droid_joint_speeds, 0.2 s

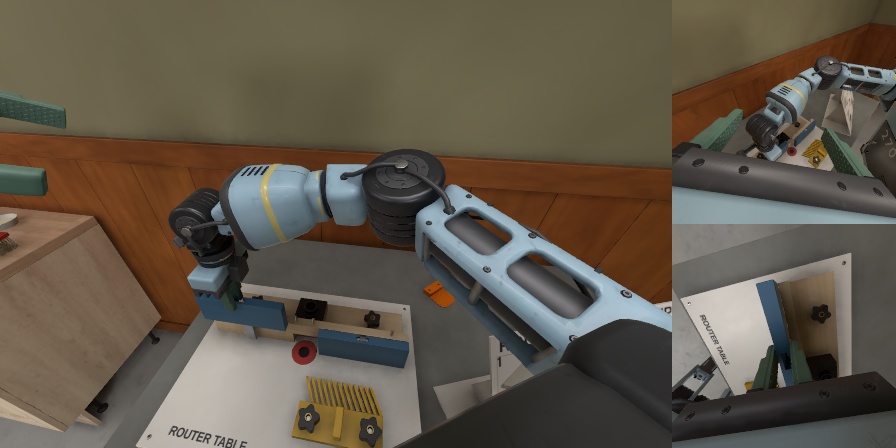R joints 108 -3 -108 66 -74 78 5, 489 54 168, 0 0 -100, 87 -49 0, 17. L joints 85 44 -26 112 -71 78 -17, 401 140 526, 25 -88 -40, -96 -17 -21, 110. Torso joints 511. Base. Camera 105 -30 593, 77 -28 -57, -34 -94 0

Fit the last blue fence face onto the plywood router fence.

[-0.03, -0.01, -0.02, -0.02, -0.02, -0.02, -0.01, 0.92, 0.00, 0.00, 0.00, 0.00, 0.00, 0.00, 0.00, 0.00, 0.000, 0.000, 0.000, 0.00]
